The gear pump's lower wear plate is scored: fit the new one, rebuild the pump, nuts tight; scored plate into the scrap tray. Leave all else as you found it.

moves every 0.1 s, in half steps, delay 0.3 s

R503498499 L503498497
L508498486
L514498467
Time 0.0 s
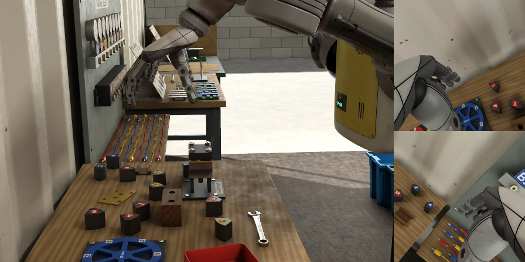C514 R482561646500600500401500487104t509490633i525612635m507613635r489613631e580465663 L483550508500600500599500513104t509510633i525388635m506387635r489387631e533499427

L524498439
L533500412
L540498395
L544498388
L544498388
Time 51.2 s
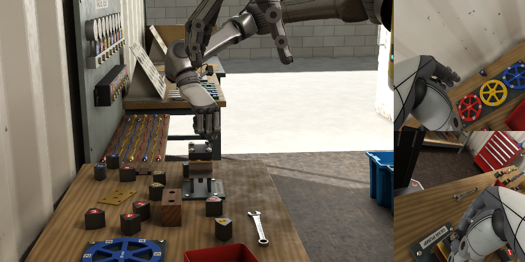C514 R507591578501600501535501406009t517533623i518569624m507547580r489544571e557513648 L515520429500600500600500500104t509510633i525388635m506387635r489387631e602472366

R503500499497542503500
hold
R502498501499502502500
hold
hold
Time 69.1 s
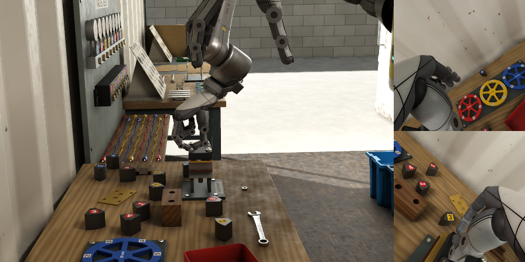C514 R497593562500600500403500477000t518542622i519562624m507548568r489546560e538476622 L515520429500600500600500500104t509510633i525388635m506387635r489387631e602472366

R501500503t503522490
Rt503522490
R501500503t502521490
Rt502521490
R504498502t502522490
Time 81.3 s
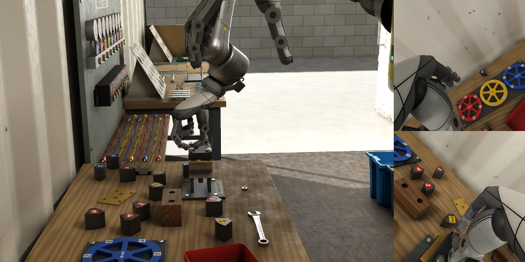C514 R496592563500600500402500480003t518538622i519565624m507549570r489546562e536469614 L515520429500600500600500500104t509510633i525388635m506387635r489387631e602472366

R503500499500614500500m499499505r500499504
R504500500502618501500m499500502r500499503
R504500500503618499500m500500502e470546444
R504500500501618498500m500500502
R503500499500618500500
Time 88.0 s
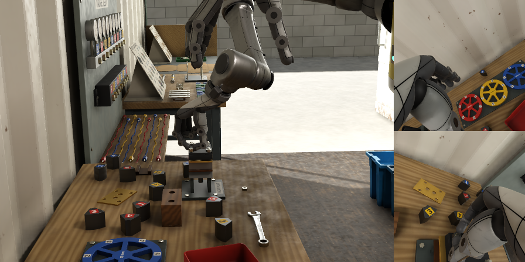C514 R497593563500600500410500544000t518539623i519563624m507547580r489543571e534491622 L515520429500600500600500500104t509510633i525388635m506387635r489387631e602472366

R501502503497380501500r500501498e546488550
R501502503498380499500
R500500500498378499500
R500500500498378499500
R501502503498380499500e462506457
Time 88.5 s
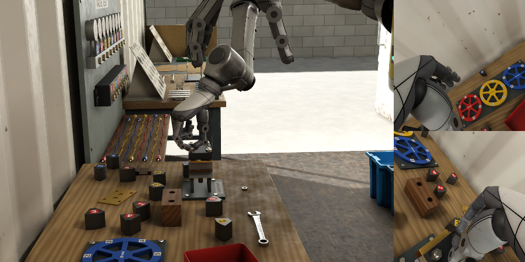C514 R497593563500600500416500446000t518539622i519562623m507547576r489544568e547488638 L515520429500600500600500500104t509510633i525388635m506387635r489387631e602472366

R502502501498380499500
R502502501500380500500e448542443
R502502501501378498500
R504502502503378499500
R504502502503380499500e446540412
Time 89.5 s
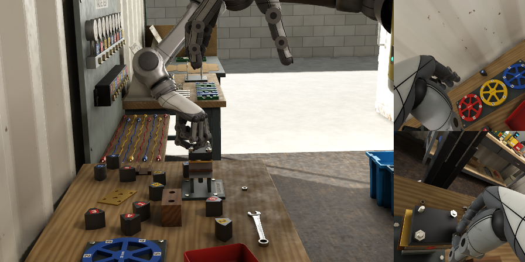C514 R497592562500600499596500472000t518539622i519562623m507547576r489544567e527495608 L515520429500600500600500501104t509510633i525388635m506387635r489387631e602472366

R505502504503378499500e487484440
R503502503503378499500
R503502503502378501500
R502504505502380501500
R502504505502380501500e505452474
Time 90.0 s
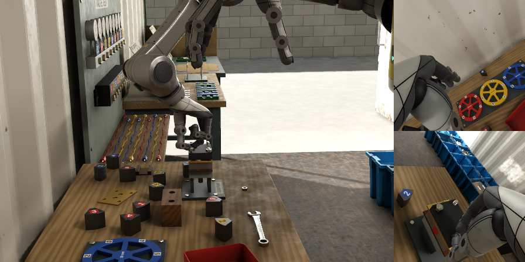C514 R497592562500600500576500565000t518538623i520561623m507547575r489544566e523491594 L515520428500600500600500500104t509510633i525388635m506387635r489387631e602472366

R500502504500380500500
R502502505501380498500e511460505
R500504504501378498500e514472534
R500502504500378500500t501507497i499498499
R501502503499380502500e522486570
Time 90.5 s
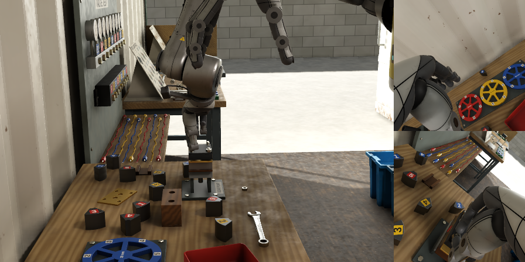C514 R497592563499600499479500598000t518538623i520561623m507547575r489544566e524478588 L515520429500600500600500500104t509510633i525388635m506387635r489387631e602472366

R503502503500380500500e530496593
R503500503500382500500e540508615
R503500503500392500500e548522623
R503498503497412501500e548528607
R503498503497448501500e531522565
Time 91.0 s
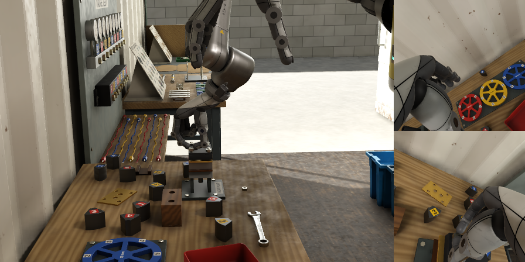C514 R497592563501600500401501516000t518538622i519562623m507547575r489544566e532472609 L515520429500600500600500500104t509510633i525388635m506387635r489387631e602472366

R501498503497480501500
hold
hold
R502500501500498500500t501504499
R502500501500496500500t500501500i500499500
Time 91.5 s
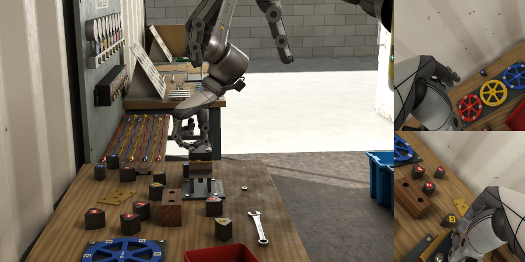C514 R497592563500600500403500474000t518539622i519562623m507547575r489544566e539475624 L515520429500600500600500500104t509510633i525388635m506387635r489387631e602472366

R502500501500498500500t500499500i500501500
R502500501500504500500
R502498501500510500500t500499500i500502500
R503494499499518502500t500498500
R502492501499542502500t499496500i499504500m500500501r500500501
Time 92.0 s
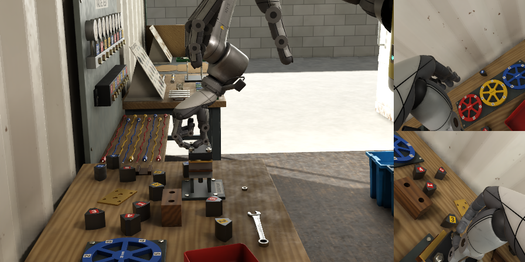C514 R497592563500600500403500474000t518539622i519563623m507547575r489544566e539475624 L515520429500600500600500500104t509510633i525388635m506387635r489387631e602472366

R504494502500570500500t499495500i499505500m500500502r500500502e476522470
R504496502500596500500m500500502r500499503
R503498499500612500500m500500502r500499503e454536430
R505500498501620498500m500500502r500499503
R505500498503620499500m500500502r500500502
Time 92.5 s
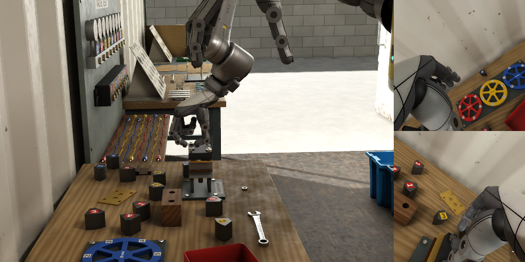C514 R497591563500600499402500522007t517534622i518568623m507547576r489544568e535480619 L515520429500600500600500501104t509510633i525388635m506387635r489387631e602472366

R504500500503620499500m500500502
R504498502502620501500m500500502
R504500502500620500500
R502500501501622498500e488552473
R502500501501622498500
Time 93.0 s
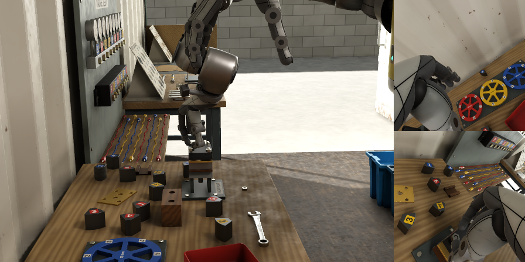C514 R497591563499600500474500597008t517533622i518569623m507547579r489543571e526491604 L515520429500600500600500500104t509510633i525388635m506387635r489387631e602472366

R501500498500620500500
R502500501498620499500
R501500503497618501500
R500500504499620502500
R500500504500620500500
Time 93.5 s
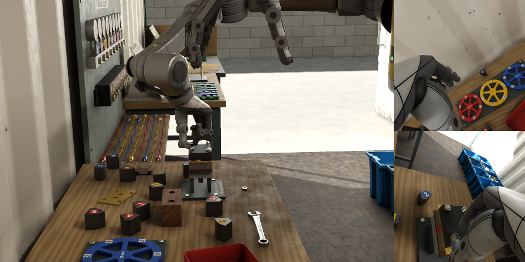C514 R497591562500600501574499567008t517533622i518569623m507547580r489543571e525505602 L515520429500600500600500500104t509510633i525388635m506387635r489387631e602472366

R501500503497620501500
R500500504497620501500e539520577
R500500504497620501500
R500498504497620501500
R502498505499620502500
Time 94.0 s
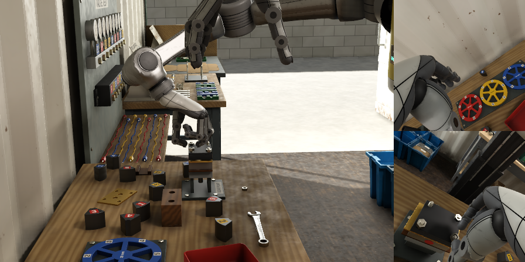C514 R497591562500600501597500476008t517533622i518569623m507547580r489543571e530513613 L515520429500600500600500500104t509510633i525388635m506387635r489387631e602472366

R502498505498622504500
R503498503498622504500
R503498503497616503500
R504498502497600503500
R502498501497582503500
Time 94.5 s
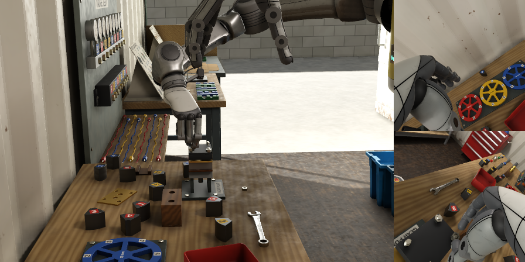C514 R496591563501600502522502403008t517533622i518569623m507547580r489543571e545513637 L515520429500600500600500500104t509510633i525388635m506387635r489387631e602472366

R503498499498570504500
R503496499499556502500e473406467
R503494499499536502500
R505498493498522499500e468430454
R507500494498518499500e459424433
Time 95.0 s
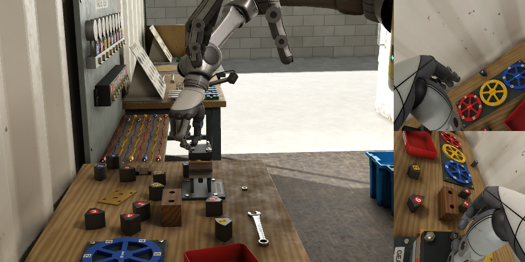C514 R496591563501600500442500418008t517533622i518569623m507547580r489543571e551493642 L515520429500600500600500500104t509510633i525388635m506387635r489387631e602472366

R504500500500518500500
R502498505502518501500
R503496497500516500500e481464457
R502496501502518501500e499500497
R503502508502518501500e503516512
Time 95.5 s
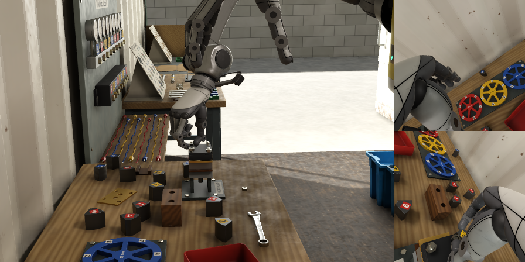C514 R497591562500600498428499430008t517533622i518569623m507547580r489543571e542473626 L515520429500600500600500500104t509510633i525388635m506387635r489387631e602472366

R503506514502518501500e501508507
R502502505500518500500e496506498
R502502501500518500500e496506498
R503500499502518501500e495504496
R504500500501522503500
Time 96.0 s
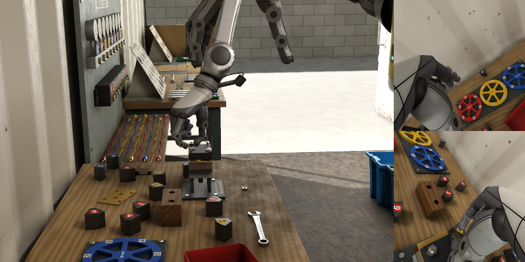C514 R496591563501600499418500443008t517533622i518569623m507547580r489543571e542473626 L515520429500600500600500500104t509510633i525388635m506387635r489387631e602472366

R503500499499544502500e488508486
R504504502499562502500e485522489
R507504505502546501500
R506500502502518501500e493510495
R502498501500504500500
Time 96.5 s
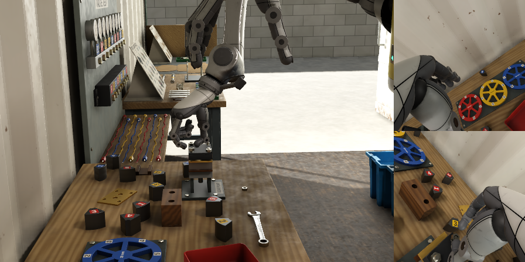C514 R496592563500600499404500473008t517533622i518569623m507547580r489543571e540475624 L515520429500600500600500500104t509510633i525388635m506387635r489387631e602472366

hold
hold
hold
hold
R501500498
hold
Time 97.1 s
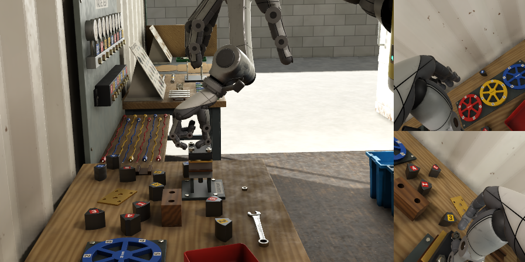C514 R497592563500600500402500481008t517533622i518569623m507547580r489543571e539475624 L515520429500600500600500500104t509510633i525388635m506387635r489387631e602472366

hold
R502498501
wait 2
R504502502t500503500i500497500
R503506503500498500500t501504500i501496500e501516509
Rt501504500i501496500e502516510
R503502503499496502500t501505500i501496500
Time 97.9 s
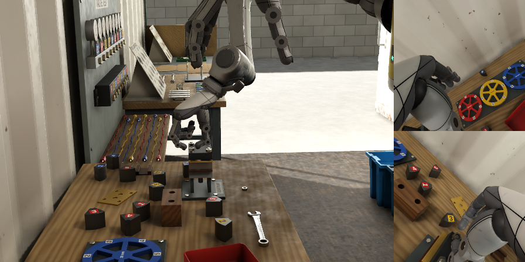C514 R497592563500600500402500481008t517533622i518569623m507547580r489543571e539476624 L515520429500600500600500500104t509510633i525388635m506387635r489387631e602472366

R504500502499494502500t500501500i500496500
R502498501500492500500t500499500i500498500
R502500501500486500500t500503499i500497498
R502500501500474500500t501507498i501495497m500500497r500500497
R500498500500440500500t501510497i501492496
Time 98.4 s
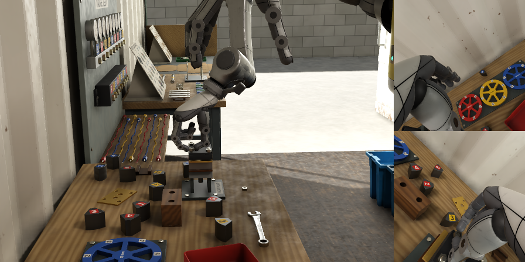C514 R497593563500600500403500478002t517537622i519564624m507547580r489543571e540478626 L515520429500600500600500500104t509510633i525388635m506387635r489387631e602472366

R498498499500406500500t500508497m500500496r500500497
R500498500498388499500t501509497m500500497r500500497
R501498503498384499500t501509497i501495498m500500497r500500497
R499500502500384500500t501509497m500500497r500500497
R500500500500384500500t501509497i501494498m500500497r500501497
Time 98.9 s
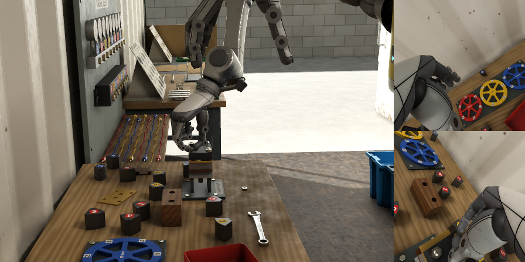C514 R497593562500600500427500432001t518537622i519562623m507547576r489543568e546483635 L515520429500600500600500500104t509510633i525388635m506387635r489387631e602472366

R501498498498386499500
R501498498499384497500t500508497i501493497m500500497r500501497
R501500498499384497500
R502500496501386498500t500508498m500501497r500501498
R503500497501386498500t500508498
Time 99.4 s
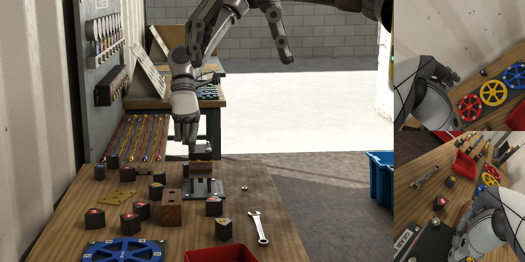C514 R497593563499600500522500402000t518539622i519563623m507547572r489544563e540496631 L515520429500600500600500500104t509510633i525388635m506387635r489387631e602472366

R503498497503384499500t500507498m500501498r500501499
R503500497502384501500t500508497m500501499r500501499
R503500497502384501500t500508497
R504500500503384499500t500508498e472480412
R504498500503384499500t500507498
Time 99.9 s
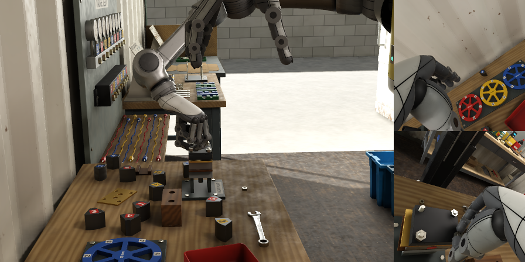C514 R497593562500600499595500470000t518539622i519563623m507548568r489546561e527499609 L515520429500600500600500500104t509510633i525388635m506387635r489387631e602472366

R504498500503384499500t500508498
R506500501502384501500t500508497
R506500502502384501500t500508497
R506500502502384501500t500508497e500452465
R504500502502384501500t500508497
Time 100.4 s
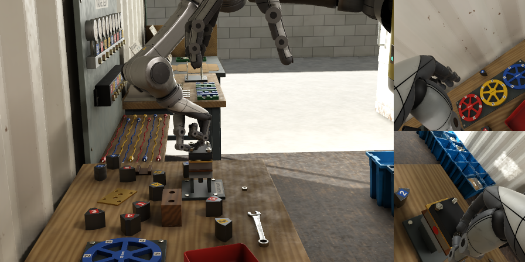C514 R497593562500600500574500567001t518539622i519563623m507549568r489546560e523491593 L515520429500600500600500500104t509510633i525388635m506387635r489387631e602472366

R504500502500384500500t500508497
R503500503500384500500t500508498e511450496
R503500503500384500500t500508498
R503498503500384500500t500508498e517464531
R503500503500384500500t500508497e521486572
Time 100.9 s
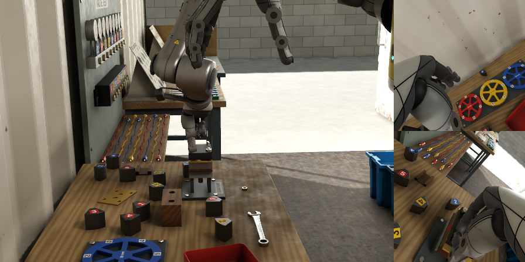C514 R497593563500600500479500598001t518539622i519563623m507549568r489546560e525478589 L515520429500600500600500500104t509510633i525388635m506387635r489387631e602472366

R501500503499386502500t500508497
R503500503497390501500t499508497e533500597
R504498502497414501500t500508497e535514600
R503494503499442502500t499508497e530514578
R501490503499462502500t499508497
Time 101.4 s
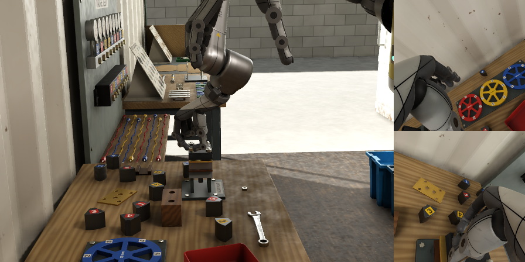C514 R497593563500600501405500531001t518538622i519563623m507549568r489546560e531472606 L515520429500600500600500500104t509510633i525388635m506387635r489387631e602472366

R503484499498476499500t499508497e516496529
R503482499498486499500t499508498e515496526
R502480501498494499500t499507498i501495498e513496521
R504486502t499503499i501497499e507496509
Rt499502499i501498499m500500501r500500501
